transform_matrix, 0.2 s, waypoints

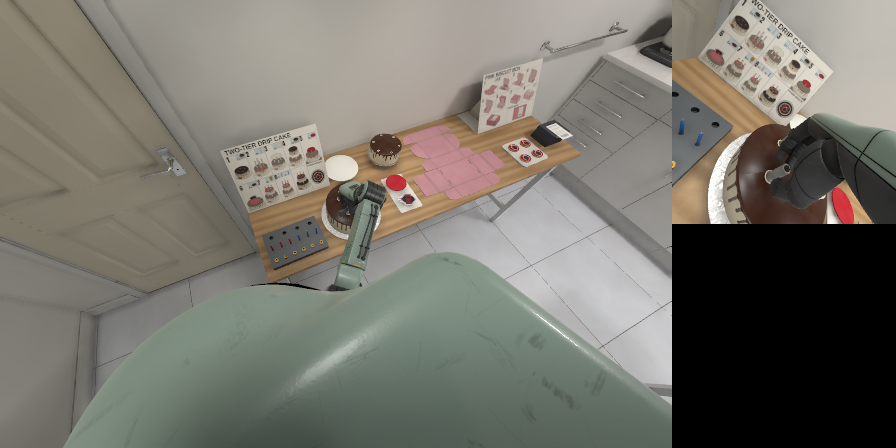R 441 -467 929, -2 -5 -100, 94 -34 0, 27, tips 19 35 149, 31 81 150, 8 80 150, -14 49 76. Base. Head -44 60. Camera 78 -46 1751, 36 -35 -87, -69 -72 0
matrix: 0.340 0.940 -0.022 0.441 0.939 -0.341 -0.051 -0.467 -0.055 -0.003 -0.998 0.929; gripper: 0.027; thumb: 0.019 0.035 0.149; index: 0.031 0.081 0.150; middle: 0.008 0.080 0.150; ring: -0.014 0.049 0.076
base: 0.000 0.000 0.000
head: -0.763 1.048

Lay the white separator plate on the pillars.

gripper: 0.031; thumb: 0.019 0.032 0.149; index: 0.031 0.082 0.150; middle: 0.008 0.082 0.150; ring: -0.014 0.048 0.079
